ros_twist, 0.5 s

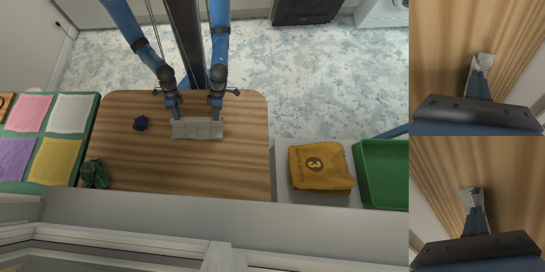R 448 11 204, 52 7 -85, -85 5 -52, 2. L 446 205 205, 52 -8 -85, 86 4 52, 2. Base. Camera 812 276 1028, -31 -14 -94, -8 99 -12

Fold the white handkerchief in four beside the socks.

right_twist: {linear: {x: -0.071, y: 0.000, z: -0.065}, angular: {x: -0.07, y: -0.08, z: -0.01}}
right_gripper: {position: 0.002}
left_twist: {linear: {x: -0.068, y: -0.001, z: -0.065}, angular: {x: 0.09, y: -0.09, z: 0.02}}
left_gripper: {position: 0.001}
cmd_vel: {linear: {x: 0.000, y: 0.000}, angular: {z: 0.000}}
